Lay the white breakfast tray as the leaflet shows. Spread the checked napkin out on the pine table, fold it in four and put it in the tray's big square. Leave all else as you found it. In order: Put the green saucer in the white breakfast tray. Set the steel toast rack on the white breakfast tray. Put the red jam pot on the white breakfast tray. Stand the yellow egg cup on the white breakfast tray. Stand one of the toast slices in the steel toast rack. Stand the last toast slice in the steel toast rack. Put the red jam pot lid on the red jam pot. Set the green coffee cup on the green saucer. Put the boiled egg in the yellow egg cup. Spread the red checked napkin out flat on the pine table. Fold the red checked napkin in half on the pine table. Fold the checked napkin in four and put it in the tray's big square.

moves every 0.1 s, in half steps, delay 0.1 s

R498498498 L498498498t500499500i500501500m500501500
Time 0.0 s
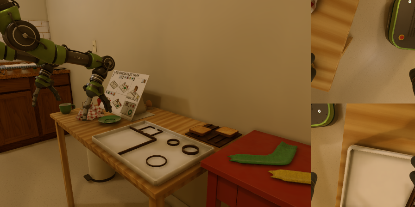C515 R428576488500600500554500584126t500425646i512574647m488574647e379490447 L337576550500600500446500416126t500575645i512426647m488426647e288488510

R498498500500498500500 L498500498500498500500t500491500i500509500m500509500
R498498502500494500500 L495500497500492500500t500488500i500512500m500512500
R498500509500484500500 L491500496500484500500t500489500i500511500m500511500
R497500513500476500500 L485500495500476500500t500489500i500511500m500511500
R494502520500466500500 L480502494500466500500t500489500i500511500m500511500
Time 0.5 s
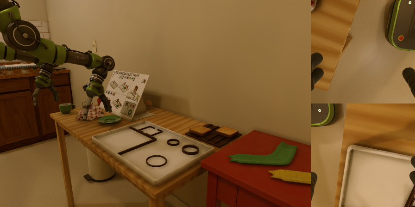C515 R428576488500600500552500586126t500425646i512574647m488574647e379489448 L337576550500600500448500414109t500564646i512438647m488438647e288488510

R493502524500458500500 L478504492500458500500t500495500i500501500m500501500
R493502526500452500500 L476506491500452500500t500493500i500505500m500505500
R493502526500450500500 L476504491500450498500t500497500
R493502528502450498500 L473504489500448498500t500496500i500504500m500504500
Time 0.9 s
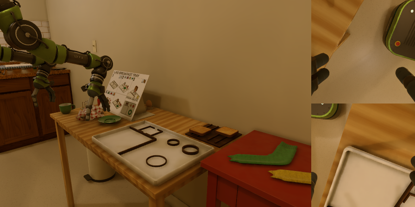C515 R428577492499600500533501594126t500425646i512574647m488574647e378489450 L334577549499600500467500406093t500555646i512445647m488445647e284490508

R494502530502450498500 L473504489500448500500
R494502530500450500500 L473504489500448500500t500487499i500509500m500509500
R493502528500450500500 L476504491500450500500t500500499i500502500m500502500
R495502527500450500500 L476504491500450500500t500494500i500506500m500506500
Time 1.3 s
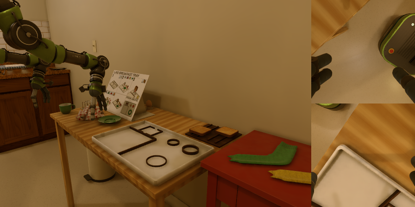C515 R427577497500600500506500600126t500425646i512574647m488574647e377488452 L330578548500600500495500400081t500549646i512450647m488450647e278493504

R493502528500450500500 L473504489500450500500t500506500i500497500m500497500
R495502527500450500500 L473504489502448500500
R493502528500450500500 L473504489500448500500
R493504528502450498500 L475504489500448500500
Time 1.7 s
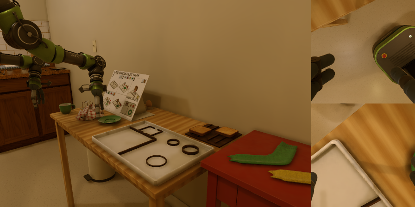C515 R427578501499600500478500598126t500425646i512574647m488574647e376488454 L326578547500600500523500403080t500549645i512451647m488451647e272495499

R493504528502450498500 L476504491500450500500
R493504528502450500500 L475506489502450500500
R495502527500450500500 L476506491502450500500
R495502527500450500500 L473506489502448500500
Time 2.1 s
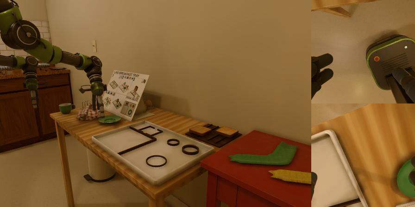C515 R426579506500600500452500588126t500425646i512574647m488574647e374488455 L322579545500600500550500413083t500551645i512450647m488450647e267496493

R495502527500450500500 L475504489500448498500
R495502527502450500500 L473504489500448498500
R493502528502450500500 L476504491500450500500
R493502528502450498500 L476504491500450500500
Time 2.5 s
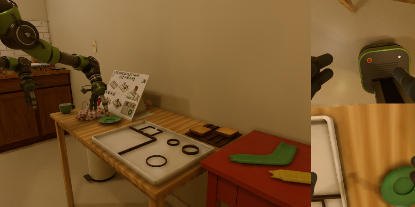C515 R425579511500600500430500571126t500425646i512574647m488574647e372489456 L319580544500600500572500431083t500551645i512450647m488450647e262497487

R495502527500450498500 L476504491500450500500
R495504527500450500500 L475504489502448500500
R495504527500450500500 L475506489502448500500
R495504527502452500500 L475504489502452500500
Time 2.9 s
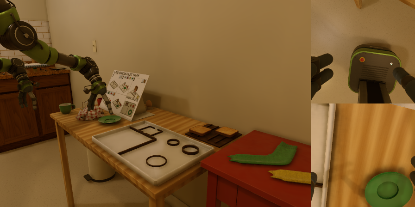C515 R425580515500600500413500549126t500425646i512574647m488574647e371489455 L315581543500600500589500454083t500551645i512450647m488450647e258497480

R495502524502456500500 L478504492500456500500
R496500519502464500500 L482502491500464500500
R497500513500474500500 L489502494500474500500
R498500509500484500500 L493502495500484500500
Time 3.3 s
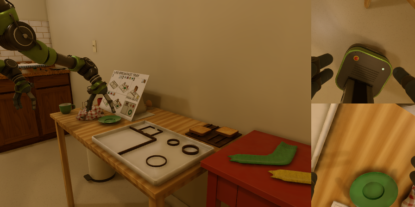C515 R424581520500600500403500526126t500425646i512574647m488574647e370489455 L311582542500600500597500477083t500551645i512450647m488450647e255497474

L496500499
hold
hold
R500498498
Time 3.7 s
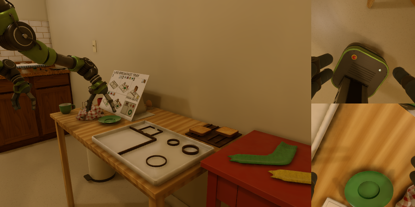C515 R424581521500600500402500519126t500425646i512574647m488574647e369489455 L310582541500600500599500484083t500551645i512450647m488450647e254497473

hold
hold
hold
R499498496 L499498496
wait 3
B501500500
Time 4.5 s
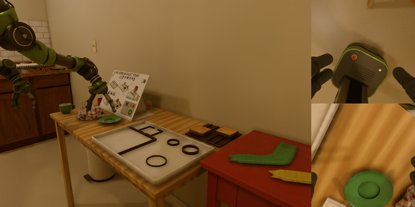C515 R424581521500600500402500519126t500425646i512574647m488574647e369490455 L310582541500600500599500484083t500551645i512450647m488450647e254496473

B509501500
B522502500
B535504501
B542505501
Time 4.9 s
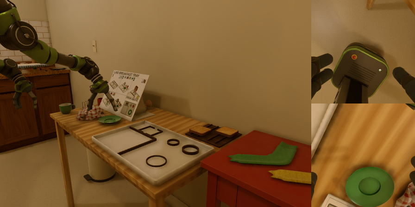C515 R426580524500600501402500519126t500425646i512574647m488574647e371489458 L312581545500600500599500484083t500551645i512450647m488450647e256496476

B543505501
B537504500
B526503500
L493494487
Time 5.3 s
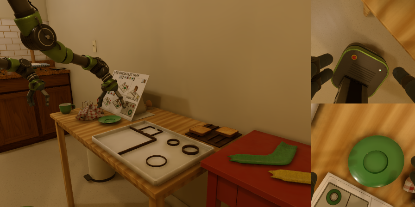C515 R435582543499600499402500519126t500425646i512574647m488574647e379489474 L321583563499600499599500484083t500551645i512450647m488450647e263497491

hold
hold
hold
R503502505
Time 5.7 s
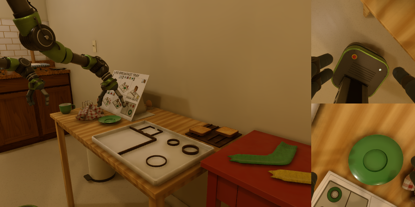C515 R434580541500600500402500519126t500425646i512574647m488574647e379490475 L320582561500600500599500484083t500551645i512450647m488450647e264496493

hold
hold
hold
hold
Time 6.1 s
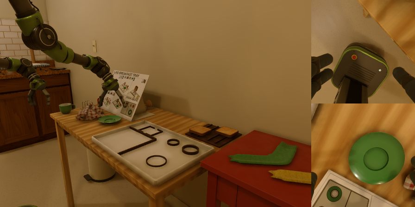C515 R435581543500600500402500519126t500425646i512574647m488574647e380489476 L321582563500600499599500484083t500551645i512450647m488450647e264497494

hold
hold
hold
hold
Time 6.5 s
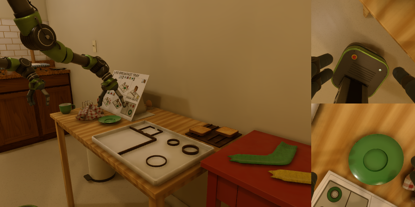C515 R434580542500600500402500519126t500425646i512574647m488574647e380490475 L320582562500600500599500484083t500551645i512450647m488450647e264496493

R500500500
hold
hold
Re499510496 Le500508498
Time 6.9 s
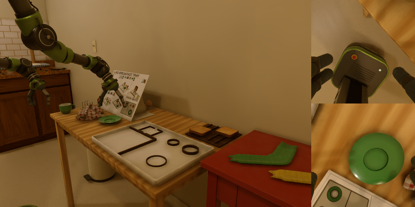C515 R435581542500600500402500519126t500425646i512574647m488574647e380490476 L321582562500600500599500484083t500551645i512450647m488450647e264496494

L497498496
Re497522495 Le497520495
R500496500e496526493 L500498498e497522495
Re496534491 Le497528495
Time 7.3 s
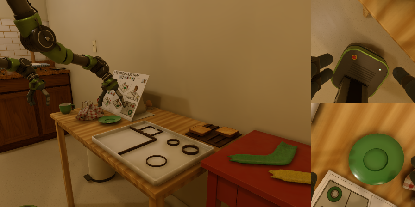C515 R434580542500600500402500519126t500425646i512574647m488574647e379491475 L320582562500600500599500484083t500551645i512450647m488450647e264498493

Re494536489 Le496530493
Re494538489 Le496532493
Re494540491 Le496536493
Re496544491 Le496538493
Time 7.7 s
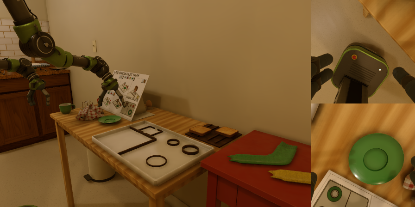C515 R434580542500600500402500519126t500425646i512574647m488574647e378497473 L320582562500600500599500484083t500551645i512450647m488450647e263502492

Re496548491 Le496542493
Re496550491 Le496546493
Re496554491 Le497550495
Re496556493 L498496498e497552495
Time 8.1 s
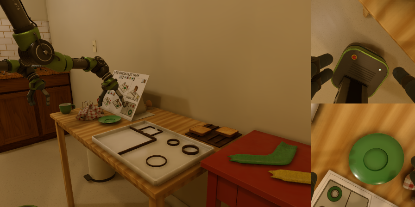C515 R434580542500600500402500519126t500425646i512574647m488574647e377504471 L321582562500600500599500484083t500551645i512450647m488450647e263509490

Re497558495 Le497554496
Re497558495 Le499556496
Re497558496 Le500556498
Re500558498 Le500556500
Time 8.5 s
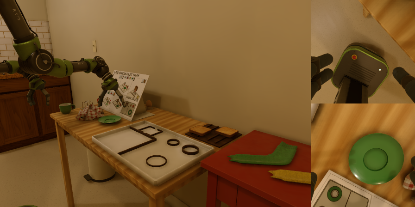C515 R434580542500600500402500519126t500425646i512574647m488574647e377513470 L320582562500600500599500484083t500551645i512450647m488450647e262517489

Re500556500 Le500556502
Re500556500 L500500498e500556502
Re500556502 Le501556504
Re501556504 Le503558505
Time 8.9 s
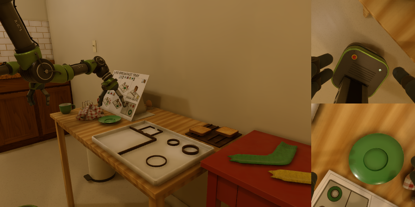C515 R434580542500600500402500519126t500425646i512574647m488574647e376523469 L320582562500600500599500484083t500551645i512450647m488450647e262526489

Re503556505 Le503558505
Re503554505 Le504558507
Re504554507 Le504558509
Re504554507 Le506558511
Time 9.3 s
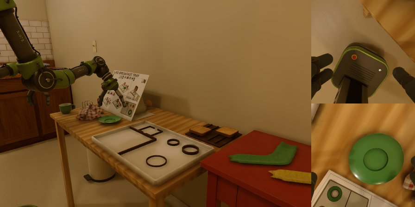C515 R434580542500600500402500519126t500425646i512574647m488574647e376532469 L320582562500600500599500484083t500551645i512450647m488450647e262535489

Re504554509 Le507560513
Re506554511 Le507560515
Re506554511 Le507560515
Re507552513 Le509560516
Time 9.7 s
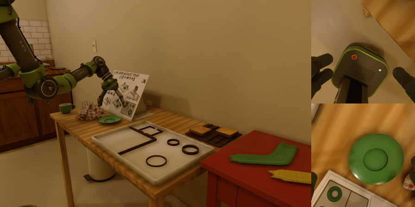C515 R434580542500600500402500519126t500425646i512574647m488574647e377540470 L320582562500600500599500484083t500551645i512450647m488450647e263544491

Re507552515 Le510560518
Re507552515 Le510560520
Re507550515 Le511560522
Re508550517 Le513560524
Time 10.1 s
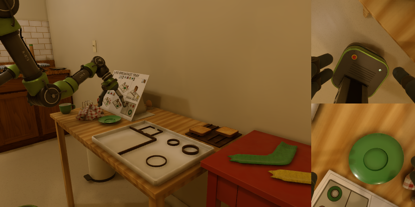C515 R434580542500600500402500519126t500425646i512574647m488574647e378549472 L320582562500600500599500484083t500551645i512450647m488450647e264554493

Re509548516 Le513558524
R500500498e508542517 L500500498e513552524
Re507536515 Le511544522
Re507530513 Le510536518
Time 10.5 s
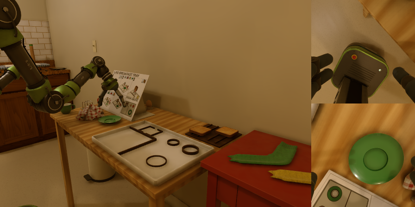C515 R434580542500600500402500519126t500425646i512574647m488574647e379557475 L321582562500600500599500484083t500551645i512450647m488450647e266563496

Re506526511 Le509532516
Re506522511 Le507528515
L498502498
Re504514507 Le506520511
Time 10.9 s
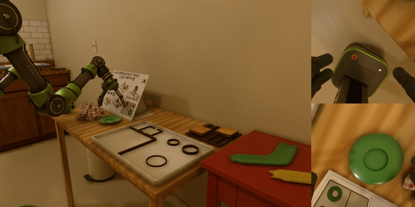C515 R434580542500600500402500519126t500425646i512574647m488574647e380561476 L320582562500600500599500484083t500551645i512450647m488450647e267569499

hold
R498502498
hold
hold
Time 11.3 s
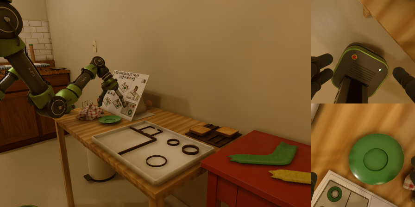C515 R434580542500600500402500519126t500425646i512574647m488574647e381563477 L320582562500600500599500484083t500551645i512450647m488450647e268571500

R500500498
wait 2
Rt500499499i500501499m500501499
Rt500493496i500508496m500508496
Rt500483490i500518490m500518490
Rt500476485i500524485m500524485
Rt500479485i500521485m500521485
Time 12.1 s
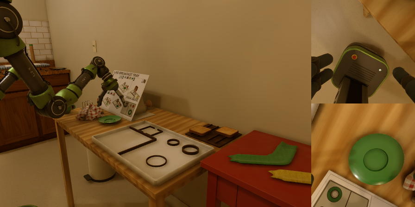C515 R434580542500600500402500519126t500418642i512581643m488581643e381563477 L320582562500600500599500484083t500551645i512450647m488450647e268571500

hold
hold
Ri500503498m500503498
hold
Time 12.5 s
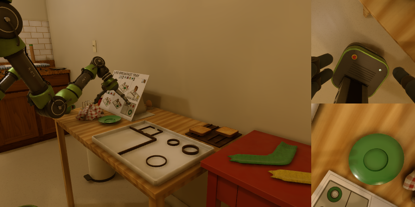C515 R434580542500600500402500519126t500398627i512601630m488601630e381563477 L320582562500600500599500484083t500551645i512450647m488450647e268571500

R498502500t500506504i500494503m500494503
R495510503500498500500i500494504m500494504
R490524510500494500500t500506504i500494504m500494504
R484542520500488500500t500504503i500497502m500497502
R479558527500484500500t500501501i500499501m500499501
